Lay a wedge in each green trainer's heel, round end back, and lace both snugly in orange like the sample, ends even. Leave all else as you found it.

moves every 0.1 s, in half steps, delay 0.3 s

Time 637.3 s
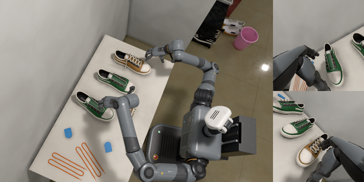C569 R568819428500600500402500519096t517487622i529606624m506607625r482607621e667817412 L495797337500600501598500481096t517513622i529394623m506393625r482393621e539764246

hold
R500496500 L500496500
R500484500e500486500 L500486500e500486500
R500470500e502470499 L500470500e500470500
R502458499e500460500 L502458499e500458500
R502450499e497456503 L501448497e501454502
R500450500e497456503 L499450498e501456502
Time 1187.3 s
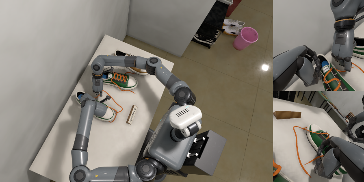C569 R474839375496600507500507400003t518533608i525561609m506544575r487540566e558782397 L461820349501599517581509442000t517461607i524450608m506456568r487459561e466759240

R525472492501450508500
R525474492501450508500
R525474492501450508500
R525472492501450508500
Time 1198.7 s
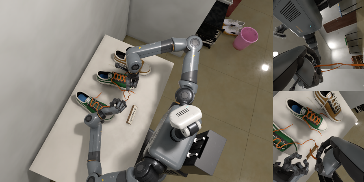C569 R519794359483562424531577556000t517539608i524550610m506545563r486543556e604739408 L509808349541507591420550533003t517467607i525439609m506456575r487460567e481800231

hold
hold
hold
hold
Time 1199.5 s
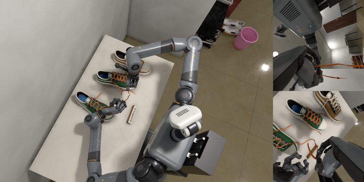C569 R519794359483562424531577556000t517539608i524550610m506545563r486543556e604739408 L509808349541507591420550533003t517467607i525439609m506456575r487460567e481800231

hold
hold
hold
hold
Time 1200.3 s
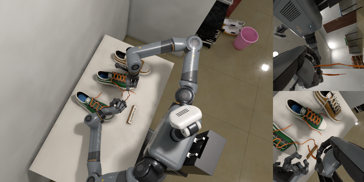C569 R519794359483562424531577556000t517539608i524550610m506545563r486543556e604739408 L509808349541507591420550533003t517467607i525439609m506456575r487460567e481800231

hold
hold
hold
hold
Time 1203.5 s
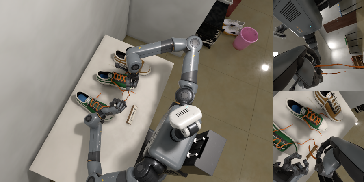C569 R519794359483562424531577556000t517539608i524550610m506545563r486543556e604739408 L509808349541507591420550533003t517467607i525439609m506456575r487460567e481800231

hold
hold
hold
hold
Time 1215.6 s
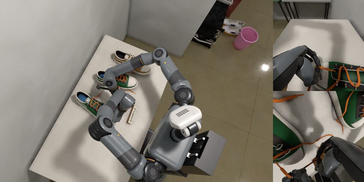C569 R506841345515542410547577544000t517539608i524550609m506545563r486543556e566769405 L491840332450582529501467594000t516462608i524450609m506455563r486457556e487735291

L500502500502468499500
L500500500502480499500
L499500498
hold
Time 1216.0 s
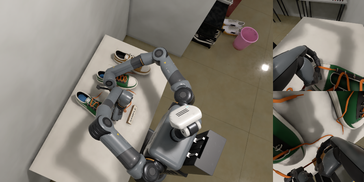C569 R506841345515542411547577544000t517539608i524550609m506545563r486543556e566769405 L491841332445582517479467592000t516461607i524450609m506455563r486457556e486739292

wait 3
R500500504 L498498507
R498500507 L498498511
L501498508
hold
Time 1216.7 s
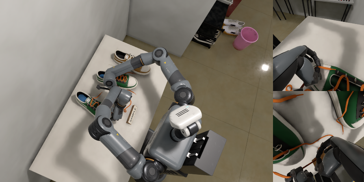C569 R506841345515542411547577544000t517539608i524550609m506545563r486543556e566769405 L491841332444582515476467591000t516461607i524450609m506455563r486457556e486739292

R500498500
L500500500
hold
R500500500
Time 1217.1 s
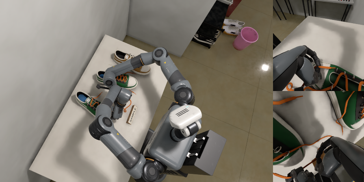C569 R506841346515542411547577544000t517539608i524550609m506545563r486543556e566769405 L491840333444582515476467591000t516461607i524450609m506455563r486457556e486740293

R499502503 L500502506
R500502504 L502502510
hold
R501500502 L501500502
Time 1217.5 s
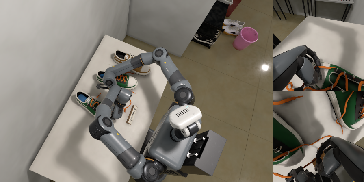C569 R506841346515542411547577544000t517539608i524550609m506545563r486543556e566769405 L491841334444582515476467591000t516461607i524450609m506455563r486457556e487740293

hold
hold
R496500501495498498500 L496502501
R492502501489496498500 L493504503
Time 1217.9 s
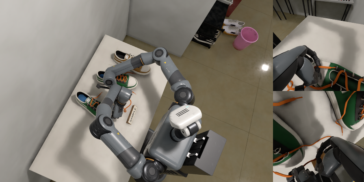C569 R506841347515542411547577544000t517539608i524550609m506545563r486543556e566769405 L491841335444582515476467591000t516461607i524450609m506455563r486457556e487740294

R489502500487494499500 L490506502
R489502500487494499500 L487504501499498498500
R490502502488496496500 L487502501498494494500
R489502500488496496500 L492502501498488488500
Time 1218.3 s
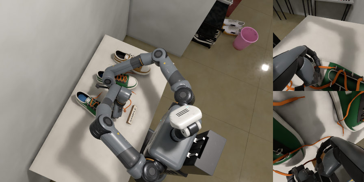C569 R504841347518535408546579539000t517539608i524550609m506545563r486543556e565771404 L490842335445582515476467591000t516461607i524450609m506455563r486457556e487741294

R490502502486494497500 L495504504497480480500
R489502500487494499500 L496506506494474474500
R490504502491496499500 L495506508493472471500
R492502501493498498500 L495504508497474471500
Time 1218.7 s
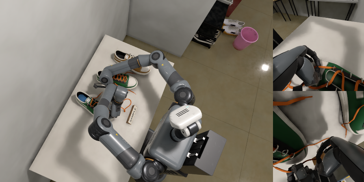C569 R502842347523525406547582533000t517539608i524550609m506545563r486543556e562774401 L488843336453588507462473588000t516461607i524450609m506455563r486457556e484744291

R492502501 L493502505508476476500
R491502499 L490498502519480478500
R491500499 L487496501528482478500
R491500499 L487496499531482480500
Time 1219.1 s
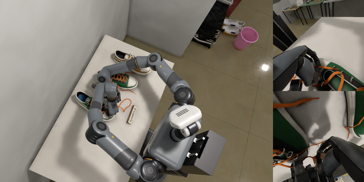C569 R500842348524521405547583530000t517539608i524550609m506545563r486543556e559777400 L488844337471596501441481579000t516461607i524450609m506455563r486457556e480751287

R492502501 L485494499526484484500
R492502501 L485494499519484488500
R492502501 L485494499510484494500
R492500501 L485496499504486499500
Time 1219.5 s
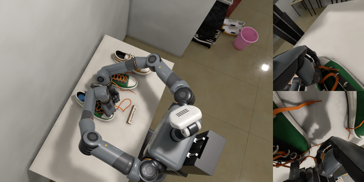C569 R498842348524521405547583530000t517539608i524550609m506545563r486543556e558777398 L485842337483597518429476566000t516461607i524450609m506455563r486457556e472752274

R496500500 L489496500500490500500
hold
hold
hold
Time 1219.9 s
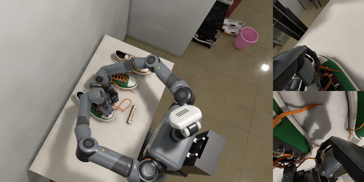C569 R497842348524521405547583530000t517539608i524550609m506545563r486543556e556778397 L482842337483597519423475559000t516461607i524450609m506455563r486457556e470752270

R497502499t501505498i500496497m500500501r500499501
R495504498t500500498i500502498m500499505r500498504
R494504502t501495499i501508499m500500506r500499507
R495500508t500493500i501510500m500498508r500498509
R492492518m500499508
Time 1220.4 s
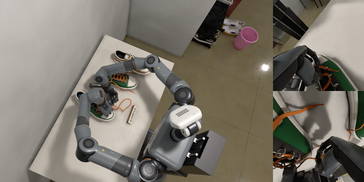C569 R496843348524521405547583530000t517539607i524551609m506544566r487542558e556778397 L482842337483597519423475559000t516461607i524450609m506455563r486457556e470752270

R492488524m500500505r500499504e491488499
R496492517m500501503
R498496507
hold
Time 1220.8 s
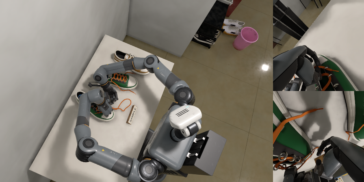C569 R495842351524521405547583530003t517532608i525560609m506543574r487540566e555777397 L482842337483597519423475559000t516461607i524450609m506455563r486457556e470752270

hold
Rt501504500i500497500
Rt500506500i499495500 Lt501498498i500501498m500501503r500501502
Ri499495500 Lt501503500i501495500m500502507r500503506
Rt500504500i500494500 Lt501506500i501491500m500501507r500501507
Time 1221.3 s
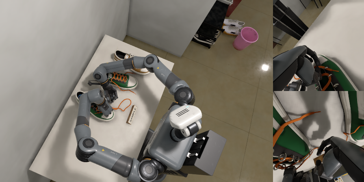C569 R495841352524521405547583530003t517532608i525560609m506544575r487540567e555776397 L482842337483597519423475559000t516461607i524450609m506455563r486457556e470752270

Rt500503500i499494500 Lt501507501i501490501m500501508r500500507
Rt500503500 Lm500500506r500500506
Rt500504500 Li500498500
Rt501500499i500498498 Lr500501502
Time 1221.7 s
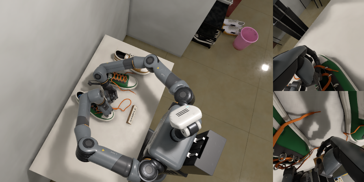C569 R495841352524521405547583530000t517538608i525554609m506544575r487540567e555776397 L482842337483597519423475559000t517464607i525443608m506456570r487459562e470752270

Rt501503498i500496497m500500498r500500498
Rt501502498i500497498m500500497r500500497
R499498498501496504500 L500496500
R495490493512482521500m500500497r500500497 L497480499502500499500
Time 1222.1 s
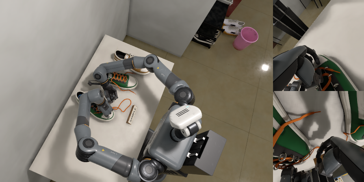C569 R495841352524521405547583530000t517539608i524551609m506544575r487540567e555776397 L482842337483597519423475559003t517468608i525439609m506457575r487460567e470752270

R492482486527468541500m500500497 L490464497506500498500
R491478482532462550500r500501498 L479462491516500487500
R493478481533460552500 L470472484529500476500e481502430
R493478481533460552500m500500499 L460480481536498471500e482514415
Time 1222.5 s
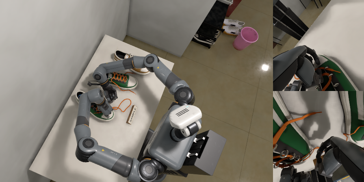C569 R494840351530530409535585539000t517540607i524550609m506544571r487540563e555771398 L482839338484597520423475558003t517468608i525440609m506457575r487460567e470750268

R493478481533460552500 L460482481538498470500
R495478482533460552500 L461484483538498470500
R497480482533460552500 L464486486535498474500
R493486481533460552500t500501499 L477490490522500485500
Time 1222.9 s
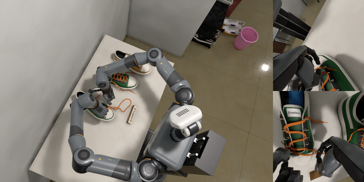C569 R492837348535567435480573565000t517540607i524550609m506544569r487541561e557759402 L474832335502590543417477552003t517468608i525440609m506457575r487460567e466753251

R488496479533460552500i500498499 L492496497509500495500
R482506477533460552500 L501500502
R475512475533460552500
R474516476532462550500
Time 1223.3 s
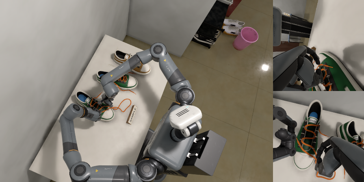C569 R490834345522589461442544568000t517539607i524550609m506544569r487541561e559751402 L469830333513581558415479548003t517468608i525440609m506457575r487460567e466758242

R475518475528466545500
R483526483518478530500
R490532495507492512500
R490526506
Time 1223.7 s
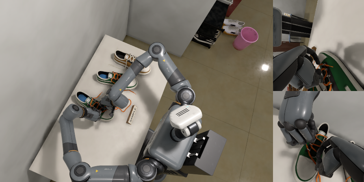C569 R485837341494599486415502552000t517539607i524550609m506544569r487541561e555750400 L469830333513580558414479547003t517468608i525440609m506457575r487460567e466758242

R485516512i500498499
R484506513t501505499i500495498r500500499
R485500512t501505498i500495497m500500497r500501497
R490498508
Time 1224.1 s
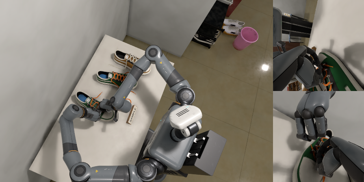C569 R481843340486599491412492546000t517539607i524550609m506544569r487541561e553754399 L469830333513581558414479547003t517468608i525440609m506457575r487460567e466758242

Rm500500497r500501497
Rm500500497r500501498
Rm500501498
Rm500501498r500500499 L499504498
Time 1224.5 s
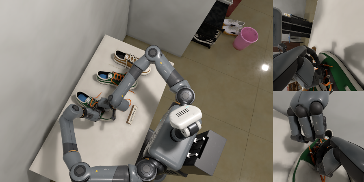C569 R479843342486599491412492546000t517540607i524549609m506544566r487542558e553754399 L469830333513581558414479547003t517468608i525440609m506457575r487460567e466758242

Rr500500499 L499520496498502501500
L499538496498504501500
L499546498498504501500
L500544500498504501500
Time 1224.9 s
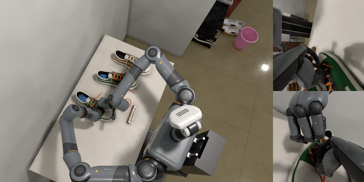C569 R479843342486599491412492546000t517540607i524549608m506545564r486543557e553754399 L469830333513581558414479547003t517468608i525440609m506457575r487460567e466758242

L503534507499502503500
L504524511
L504518511
L502514510
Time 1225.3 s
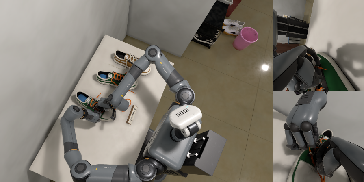C569 R479843342486599491412492546000t517540607i524549608m506545563r486543556e553754399 L469840333514582556416480551003t517468608i525440609m506457575r487460567e466763246

L500508506
hold
hold
hold
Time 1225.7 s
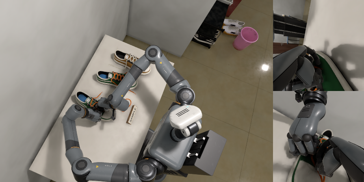C569 R479843342486599491412492546000t517540607i524549608m506545563r486543556e553754399 L470844335513582556416479550003t517468608i525440609m506457575r487460567e466765248

L501500502
L501502502
hold
hold
hold
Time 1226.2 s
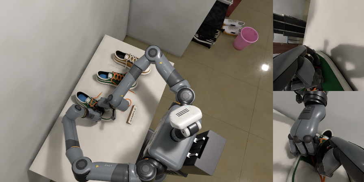C569 R479843342486599491412492546000t517540607i524549608m506545563r486543556e553754399 L470844335513582556416479550003t517468608i525440609m506457575r487460567e466765248

Lt500495500i500505500
hold
Lt500495500
Lt500496500i500505500
Li500505500
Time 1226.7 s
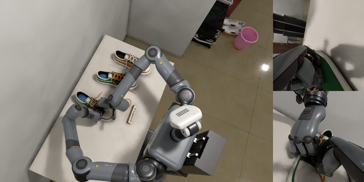C569 R479843342486599491412492546000t517540607i524549608m506545563r486543556e553754399 L470844335513582556416479550000t517465608i525443609m506457575r487460567e466765248

Lt500497500i500505500
R503490501 Lt500496499i500505499
R507474502498502501500 Lt500495500i500505499
R513466499493506503500e513478506 L499496498503504501500t500495499
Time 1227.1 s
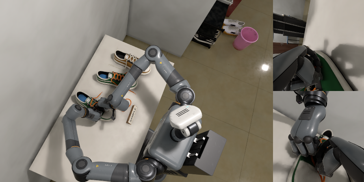C569 R479843342486599491412492546000t517540607i524549608m506545563r486543556e553754399 L470844335513582556416479550000t517462608i524448609m506457575r487460567e466765248

R520468497485514506500e519484510 L495488493509510507500t500495499i500501499
R523476493479524506500e525502516 L488484492518518514500t501497498i500503498
R526480490473530508500e525514516 L485486495528526521500t502494497i500506496m500500497r500500497
R529486487469532508500t501502499i500498499 L483490496531532524500t502494496
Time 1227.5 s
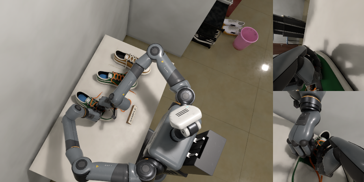C569 R481837342483598486414492551000t517540607i524549608m506545563r486543556e556750401 L469843335513580558418476553000t516460609i524449610m506457575r487460567e466765247

R527486487468532510500i500499499m500499502r500499502 L482488498534534527500m500500497r500500497
R522490491475524508500t501501499m500499503r500499503 L483486500536536527500m500500497r500500497
R510494494488512502500i500499499m500499504r500499503 L486482501536536527500m500500497r500500497
Rr500499503 L489478504534534527500m500500497r500500497
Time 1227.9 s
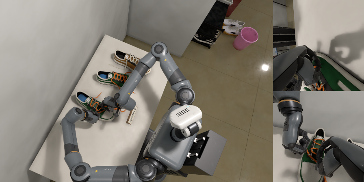C569 R487833338470590469431502572000t517539607i524550608m506545564r487542557e562754404 L465839335516566574442446561000t517460609i524449610m506457572r487460564e466762240

R500500500500500500500m500500502 L489478504534534527500m500500497r500500497
R500500500 L490478506534534527500m500500497
Rm500500501 L495476508536534527500m500500497r500499497
R500500500 L499474509536536527500m500500497
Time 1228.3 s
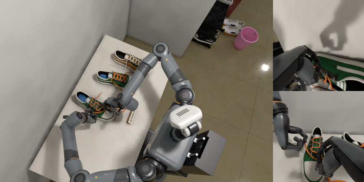C569 R488832338469589467433504574000t517539607i524550608m506544568r487541561e564755405 L463835336523551583467424556000t517460609i524449610m506456568r487460560e467762232

L497474508536536527500
L497476510534534527500m500499498r500499499
L502476512534534527500
L505476513536536527500m500499499r500499499
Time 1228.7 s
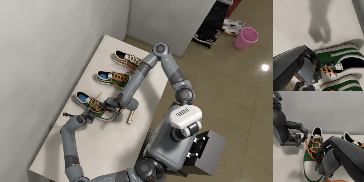C569 R488832338469589467433504574000t517539607i524550608m506544568r487541561e563755405 L463829338537534586498407538000t517460609i524449610m506456565r487459558e469764225

L505476513536536527500r500499499
Rt500501500 L505478513536534527500
Ri500499500 L505478513536534527500e506526493
L506480515536534527500
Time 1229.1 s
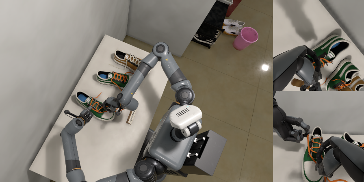C569 R488832338469589467433504574000t517539607i524550608m506544568r487541561e563755405 L464822340556521580527404506000t517460609i524449610m506455564r486457556e470768221

Ri500499499 L507478517536534527500
L507482512528528521500
L504492505
hold
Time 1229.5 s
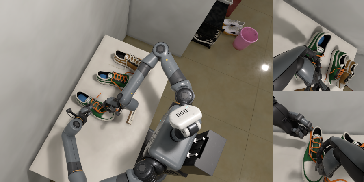C569 R488832338469589467433504574000t516539607i524550609m506544568r487541561e564755405 L466818343570514570541412476000t517460609i524449610m506455564r486457556e472775221

hold
R495496504483516507500i500500499m500500501r500500501
R490494508468532510500t501497500i501504500m500500503r500500503
R488492509461538511500t501494501i501509501m500500505r500499505
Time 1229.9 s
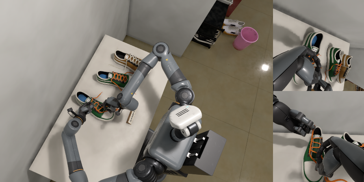C569 R488832338469589467433504574000t516539607i524550608m506544568r487541561e564755405 L466817344574514566544416469000t517460609i524449610m506455564r486457556e472777221

R488492509461540511500t501493501i501510501m500500505r500499505
R488492507462540513500t500495500m500500504 L500500500
R490492506462538513500t500498500i500502500
R490492506462538513500
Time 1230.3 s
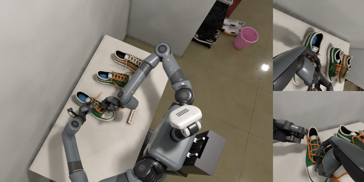C569 R485830339452575456453521586000t517534608i525558609m506544573r487540565e568760407 L466817344574514566544415469000t517460609i524449610m506455563r486457556e472777221

R490492506462538513500e508522499
R489492504461538511500e508526499
R486492503461538511500e507532497
R489494504461540511500
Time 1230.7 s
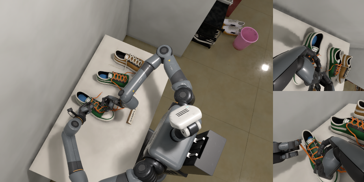C569 R482828341432557453476543587003t517532608i525560609m506544575r487540567e572766407 L466817344574514566544415469000t517460609i524449610m506455563r486457556e472777221

R489492504464540512500
R486492503464538512500
R488492502464536512500
R493494503477522507500
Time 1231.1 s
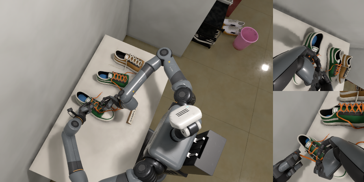C569 R478825342414535464497568573003t517532608i525560609m506544575r487540567e573774406 L466817344574514566544415469000t517460609i524449610m506455564r486457556e472777221

R497498499493508503500
R500500500
hold
R498500501
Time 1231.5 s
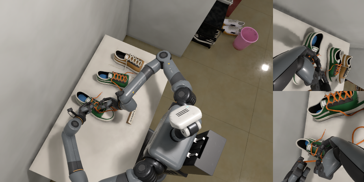C569 R476824343408527472503578563003t517532608i525560609m506544575r487540567e573779405 L466817344574514566544415469000t517460609i524449610m506455563r486457556e472777221

R486504497
R474508493
R469510491
R469510493
R474508493
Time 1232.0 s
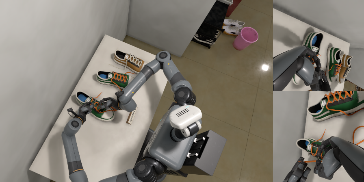C569 R474825342408527472503578563003t517532608i525560609m506544575r487540567e571780404 L466817344574514566544415469000t517460609i524449610m506455563r486457556e472777221

R480506493
R488502496
hold
R500500500
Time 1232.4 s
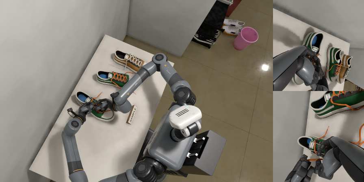C569 R468827341408527472503577563003t517532608i525560609m506544575r487540567e566782401 L466817344574514566544415469000t517460609i524449610m506455564r486457556e472777221

hold
Rt500504500i500497500
Rt500506500i500495500
hold
Rt500504500i500495500
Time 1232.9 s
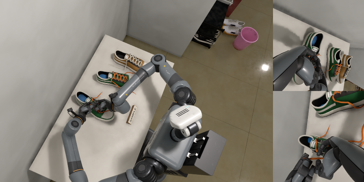C569 R467827340408527472503577563002t517533608i525560609m506544575r487540567e566782401 L466817344574514566544415469000t517460609i524449610m506455564r486457556e472777221

Rt500503500i500495500
Rt500503500i500495500
Rt500504500i500495499
Rt500505499i500494498
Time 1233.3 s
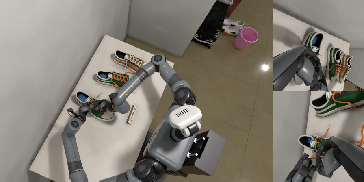C569 R467827340408527472503577563000t517539609i524552610m506544575r487540567e566782401 L466817344574514566544415469000t517460609i524449610m506455563r486457556e472777221

Rt500501499i500498499
Rt501504497i500495497m500500499r500500499
Rt501507496i500493495m500500497r500500497
R502502499
Rm500500497r500500497
R501502497m500500497r500500497
Rm500500497r500500497
R500502500m500500497r500500497
